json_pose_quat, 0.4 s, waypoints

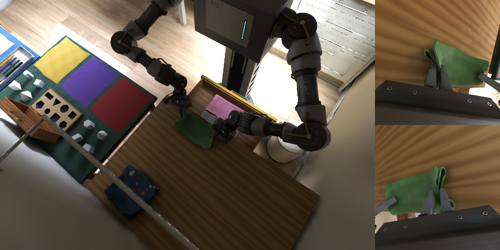R 450 -31 844, 38 37 -85, 0 -92 -40, 13. L 451 164 845, 39 -36 -85, 0 -92 39, 7. Base. Camera 775 355 1949, -25 -28 -93, -61 79 -8
{"right": {"position": [0.450, -0.031, 0.844], "rotation": [0.199, -0.960, 0.038, -0.192], "gripper": 0.013}, "left": {"position": [0.451, 0.164, 0.845], "rotation": [0.196, 0.960, 0.040, 0.194], "gripper": 0.007}, "base": [0.000, 0.000, 0.000]}

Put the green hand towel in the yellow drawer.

{"right": {"position": [0.294, 0.015, 0.825], "rotation": [0.198, -0.969, 0.028, -0.146], "gripper": 0.008}, "left": {"position": [0.296, 0.211, 0.825], "rotation": [0.198, 0.969, 0.030, 0.144], "gripper": 0.005}}
